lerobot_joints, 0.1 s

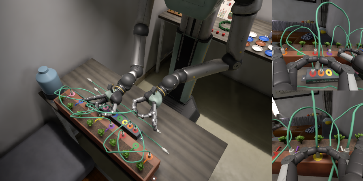R joints 15 1 -38 68 30 -4 104, 715 -43 115, 99 8 -14, 8 -100 0, 0, tips 0 -11 129, 23 104 128, 0 6 131, -23 99 132. L joints -1 15 -37 98 29 -14 102, 620 110 150, 98 -10 -17, -11 -99 1, 0, tips 0 12 129, 23 -101 130, 0 -6 132, -23 -103 128. Torso joints 811. Base. Camera 968 396 855, -50 -41 -76, -64 77 0
{"right_j1.pos": 14.7, "right_j2.pos": 0.6, "right_j3.pos": -37.9, "right_j4.pos": 67.9, "right_j5.pos": 30.0, "right_j6.pos": -3.9, "right_j7.pos": 103.9, "right_grip.pos": 0, "right_thumb_x.pos": 0.0, "right_thumb_y.pos": -11.0, "right_thumb_z.pos": 129.1, "right_index_x.pos": 23.0, "right_index_y.pos": 103.7, "right_index_z.pos": 128.2, "right_middle_x.pos": 0.0, "right_middle_y.pos": 6.4, "right_middle_z.pos": 131.2, "right_ring_x.pos": -23.0, "right_ring_y.pos": 99.4, "right_ring_z.pos": 132.0, "left_j1.pos": -1.1, "left_j2.pos": 15.4, "left_j3.pos": -36.7, "left_j4.pos": 98.3, "left_j5.pos": 29.3, "left_j6.pos": -14.2, "left_j7.pos": 101.5, "left_grip.pos": 0, "left_thumb_x.pos": 0.0, "left_thumb_y.pos": 11.9, "left_thumb_z.pos": 129.1, "left_index_x.pos": 23.0, "left_index_y.pos": -101.2, "left_index_z.pos": 130.5, "left_middle_x.pos": 0.0, "left_middle_y.pos": -6.3, "left_middle_z.pos": 131.7, "left_ring_x.pos": -23.0, "left_ring_y.pos": -103.4, "left_ring_z.pos": 128.1, "t1.pos": 810.5, "forward.pos": 0.0, "left.pos": 0.0, "turn_left.pos": 0.0}

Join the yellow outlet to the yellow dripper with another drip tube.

{"right_j1.pos": 14.3, "right_j2.pos": 0.6, "right_j3.pos": -37.6, "right_j4.pos": 66.4, "right_j5.pos": 29.4, "right_j6.pos": -4.1, "right_j7.pos": 104.4, "right_grip.pos": 0, "right_thumb_x.pos": 0.0, "right_thumb_y.pos": -1.7, "right_thumb_z.pos": 123.4, "right_index_x.pos": 23.0, "right_index_y.pos": 103.7, "right_index_z.pos": 128.4, "right_middle_x.pos": 0.0, "right_middle_y.pos": -8.7, "right_middle_z.pos": 120.5, "right_ring_x.pos": -23.0, "right_ring_y.pos": 106.1, "right_ring_z.pos": 125.9, "left_j1.pos": -0.9, "left_j2.pos": 15.3, "left_j3.pos": -36.6, "left_j4.pos": 98.1, "left_j5.pos": 29.1, "left_j6.pos": -14.4, "left_j7.pos": 101.6, "left_grip.pos": 0, "left_thumb_x.pos": 0.0, "left_thumb_y.pos": 8.0, "left_thumb_z.pos": 127.2, "left_index_x.pos": 23.0, "left_index_y.pos": -104.7, "left_index_z.pos": 126.8, "left_middle_x.pos": 0.0, "left_middle_y.pos": 0.0, "left_middle_z.pos": 128.0, "left_ring_x.pos": -23.0, "left_ring_y.pos": -103.6, "left_ring_z.pos": 127.9, "t1.pos": 809.5, "forward.pos": -0.1, "left.pos": 0.1, "turn_left.pos": 0.0}
